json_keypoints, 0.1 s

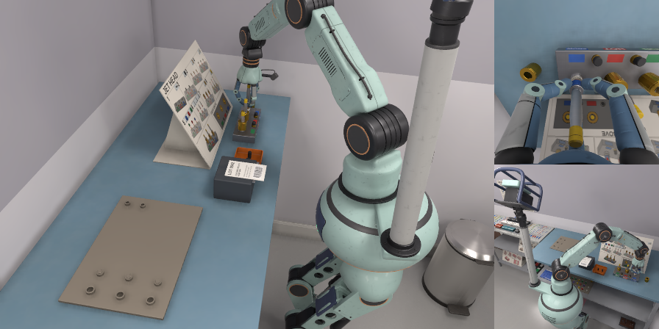R 351 -465 73, 1 -1 -100, 50 87 0, 17, tips 0 -16 146, 14 8 146, -15 8 146. Base. Camera 209 908 807, 7 -80 -60, -99 -13 6
{"arm": {"points": [349.8, -464.1, 193.3, 341.8, -480.8, 73.3, 360.0, -448.8, 73.3], "thumb": [0.0, -16.5, 145.9], "index": [13.8, 8.3, 145.8], "middle": [-14.5, 8.2, 145.9]}, "base": [0.0, 0.0, 0.000]}

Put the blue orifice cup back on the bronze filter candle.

{"arm": {"points": [349.9, -464.1, 187.2, 345.4, -474.4, 67.2, 356.4, -455.0, 67.2], "thumb": [0.0, -8.9, 142.3], "index": [5.0, 2.4, 141.0], "middle": [-4.8, 2.2, 140.9]}}
